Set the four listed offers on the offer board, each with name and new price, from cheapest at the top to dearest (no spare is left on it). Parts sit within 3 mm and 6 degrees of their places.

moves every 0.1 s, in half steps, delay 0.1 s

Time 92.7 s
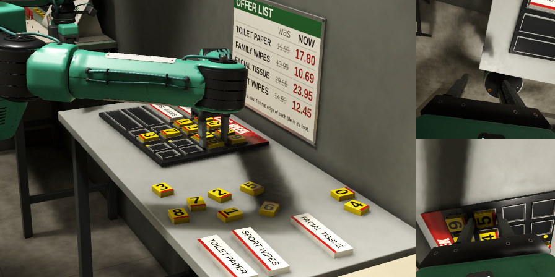C522 R503670669501600499414500449052e504601576 L396640741500600500550500413080e308594772

R498494498
R498482498
R500468498
R499458486
R499456470500500500508
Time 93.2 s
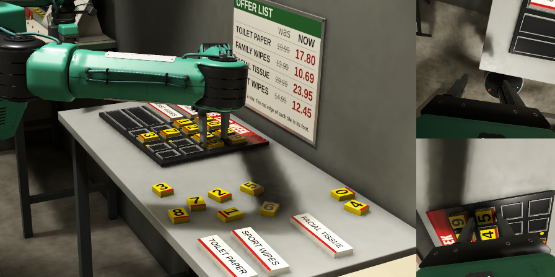C522 R503664668501600499414500449052e504599575 L396640741500600500550500413080e308594772

R502462441
R503472414
R504484386500502500500e479488394
R505494369
R505498361
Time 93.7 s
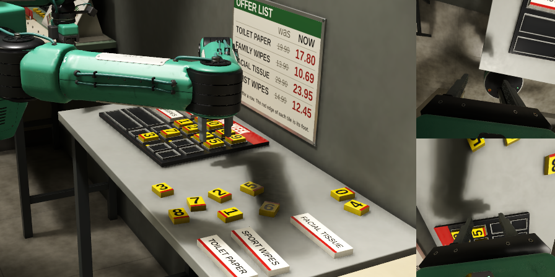C522 R504658646501600500413501450060e501596556 L396640741500600500550500413080e308594772

R505500359
R503500361500502500500
R503500361
R505498361498502500500
R505498361
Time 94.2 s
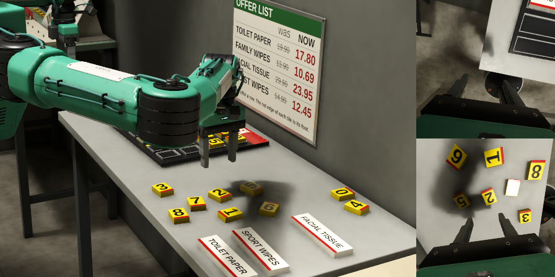C522 R506658603501600500413501451060e477596514 L396640741500600500550500413080e308594772

R505498361e403498412
R506500363500502500500e400502420
R506502363e400502433
R503506361e400498443
R504516363498502500500e408498454
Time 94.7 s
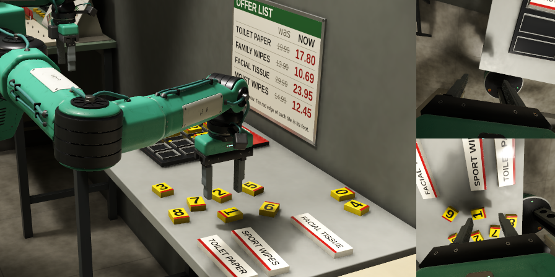C522 R508659564500600501412500452060e447596493 L396640741500600500550500413080e308594772

R504524367e419498466
R505526383e435496475
R503524404e450498483
R500518435500502498500
R499510462
